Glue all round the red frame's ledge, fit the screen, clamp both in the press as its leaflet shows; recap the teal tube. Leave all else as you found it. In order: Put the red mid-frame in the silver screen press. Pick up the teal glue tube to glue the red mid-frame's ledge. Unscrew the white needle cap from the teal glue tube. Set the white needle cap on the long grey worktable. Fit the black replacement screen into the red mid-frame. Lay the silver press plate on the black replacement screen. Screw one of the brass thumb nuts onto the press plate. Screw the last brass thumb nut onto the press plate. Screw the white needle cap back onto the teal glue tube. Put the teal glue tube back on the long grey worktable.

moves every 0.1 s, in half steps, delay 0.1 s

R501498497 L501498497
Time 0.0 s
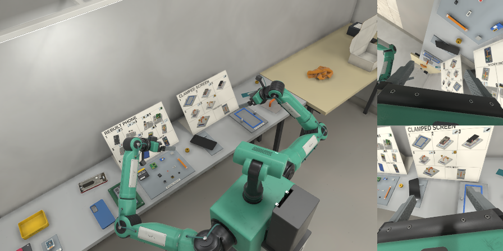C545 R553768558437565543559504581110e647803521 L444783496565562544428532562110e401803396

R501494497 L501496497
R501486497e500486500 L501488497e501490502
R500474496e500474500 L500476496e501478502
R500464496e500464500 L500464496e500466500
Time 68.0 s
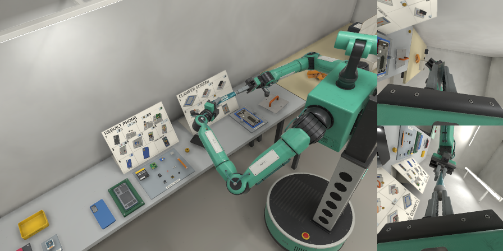C545 R544764574414498449529416454009e673771646 L518764560554501584501400500011e531790436

hold
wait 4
R503498501
hold
hold
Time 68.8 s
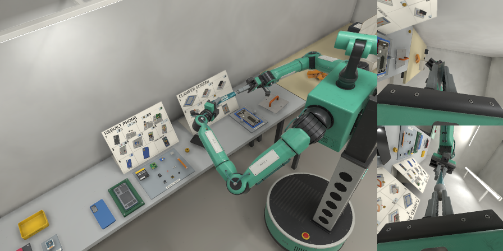C545 R545764575414498449529416455009e674771647 L518764560554501584501400500011e531790436

hold
R514498508
R526500513501500502500
R529500516
R528498514
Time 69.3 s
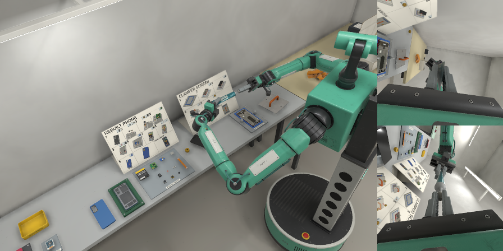C545 R547764576414498449529416454009e677770648 L518764560554501584501400500011e531790436

R518498508
hold
hold
R502498499
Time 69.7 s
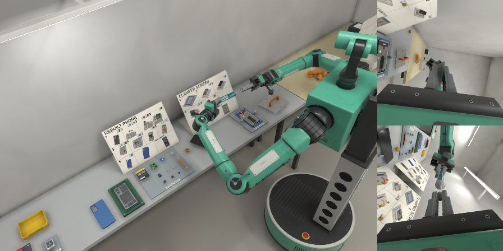C545 R551764578414497449530416454009e680768649 L518764560554501584501400500011e531790436

L503498501500500500509
hold
hold
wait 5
R518500504502500499500 L514502504497500506500
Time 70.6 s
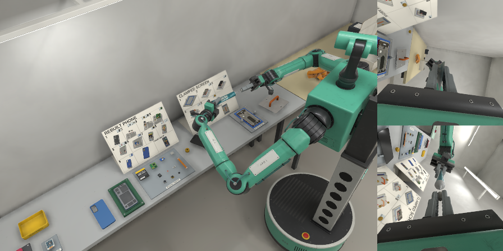C545 R551764578414497449529416454009e680768649 L518764560554501584501400500012e531790436

R539506508506500494500 L528510509492502514500
R572520498513500479500 L552520519483504528500
R599536484522500465500e553404530 L570530527475506541500
R609550485527498455500e548374528 L581536530469508552500
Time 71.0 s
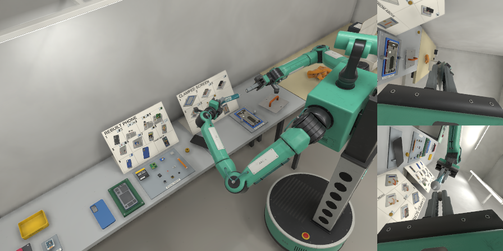C545 R561768578414510450520417448009e687763652 L525768564554517582516402509012e529787435

R603558499532498450500e537360521 L584540531468508557500
R592566521532500447500 L585542533467508560500
R581570542532500447500e516378500 L582542532469508559500
R566572564532498447500 L580540533469508559500
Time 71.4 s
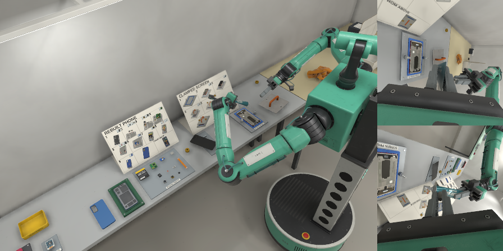C545 R582781580425550457492428431009e697737656 L543777571542557571556422529012e522778442

R550574580531498448500 L580538533469508559500
R532572594528500452500 L578536532470508561500
R520570601526500456500 L575536531472510560500
R509564605524498461500 L571530529475508558500
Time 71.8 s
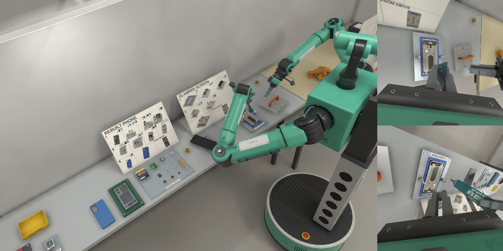C545 R591797598449581470470451418009e697721655 L559786578514584553584462538012e516773466

R501560605523498464500 L562524525478506551500
R495556606521500468500e447496495 L547516517484506537500
R488554605520500470500 L528508509489504522500
R481552609518500471500 L513502502
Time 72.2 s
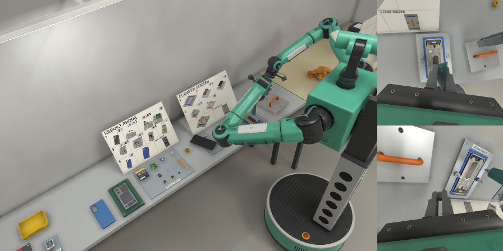C545 R591810621472594483461472412009e689720654 L571791584487591540593497537012e519769494

R476552612518500471500 L503500498499500503500
R475552610518500474500
R477550602517500477500e423528486
R482550579514500483500e432530485
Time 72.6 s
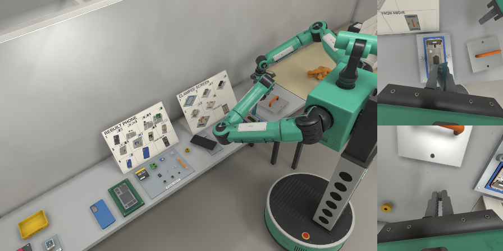C545 R586821645492600494458491410009e676724653 L572791584484591539593500537012e520768498

R488546553510500490500e456542491
R496542525506500494500e477552497
R499534507e487538498
R500518500e490524499
